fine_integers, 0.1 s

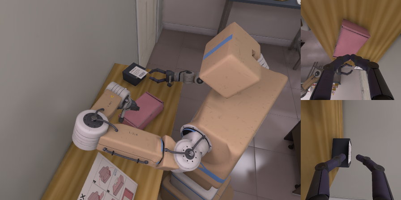R 558 -215 85, 86 51 -7, 8 0 100, 26, tips 0 -22 146, 0 21 146. L 408 124 198, 20 -43 -88, 90 43 0, 0, tips 0 5 146, 0 -8 146. Base. Camera -91 583 1067, 41 -50 -77, -77 -64 1
55803,-21451,8482,9843,16486,15653,2612,0,-2169,14623,0,2103,14645,40772,12368,19808,14433,22844,-3592,0,0,516,14563,0,-798,14629,0,0,0

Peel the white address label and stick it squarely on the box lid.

56888,-20660,8022,9586,16610,15922,2611,0,-2168,14619,0,2108,14640,40766,12361,19806,14431,22838,-3610,0,0,255,14453,0,-333,14444,13,-7,0
